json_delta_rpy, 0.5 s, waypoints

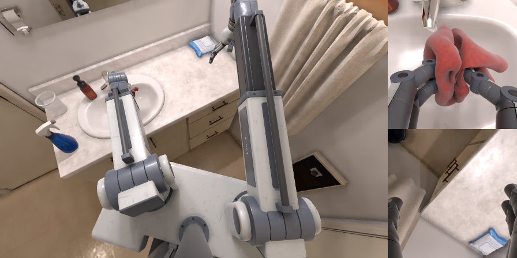R 611 15 1159, 0 0 -100, 0 100 0, 126, tips 0 -75 146, 12 74 147, -12 74 147. L 478 524 951, 34 41 -85, 71 -70 -5, 10, tips 0 19 143, 12 -9 146, -12 -8 146. Camera 21 17 1665, 43 11 -90, 25 -97 0

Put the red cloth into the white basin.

{"right": {"position": {"x": 0.7, "y": -0.8, "z": -0.2}}, "left": {"position": {"x": -10.7, "y": 7.6, "z": -0.8}, "rotation": {"roll": -0.6, "pitch": 1.1, "yaw": 2.3}, "grip": 0.00, "thumb": {"thumb_x": 0.0, "thumb_y": -23.7, "thumb_z": -10.9}, "index": {"index_x": 0.0, "index_y": 20.7, "index_z": -10.6}, "middle": {"middle_x": 0.0, "middle_y": 20.1, "middle_z": -11.1}}}
